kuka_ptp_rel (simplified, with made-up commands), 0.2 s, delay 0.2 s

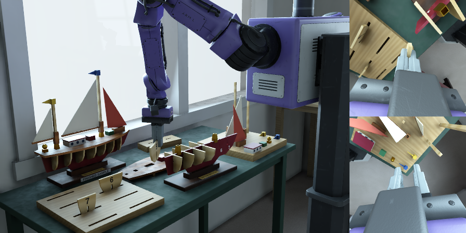R joints 111 63 60 94 -53 -94 1, 524 -368 281, 0 0 -100, 81 -58 0, 24. L joints 143 37 2 127 -65 -37 3, 379 307 189, 1 0 -100, -82 -58 -1, 5. Torso joints 831. Base. Camera -640 1109 598, 74 -63 -24, -66 -75 -2

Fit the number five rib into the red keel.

R: PTP_REL {A1 -0.08, A2 -0.19, A3 0.01, A4 -0.23, A5 0.09, A6 0.01, A7 -0.07}
L: PTP_REL {A1 -0.70, A2 -6.91, A3 5.78, A4 -2.26, A5 9.08, A6 -1.03, A7 10.44}
L: GRIP(0.0)
